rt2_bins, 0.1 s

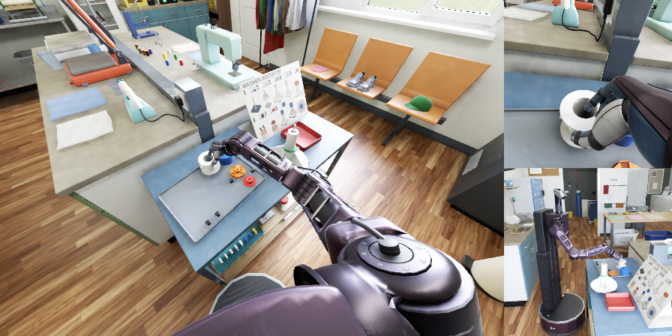R 607 -41 902, -1 53 -85, 100 2 0, 20, tips 12 16 104, 13 62 105, 5 36 63, -8 34 56, -18 32 50. Base. Head -22 51. Camera 122 -30 1422, 58 -23 -78, -37 -93 0

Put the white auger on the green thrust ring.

0 128 129 123 128 128 128 189 128 128 128 128 128 128 128 128 128 128 128 128 128 128 128 128 128 128 128 128
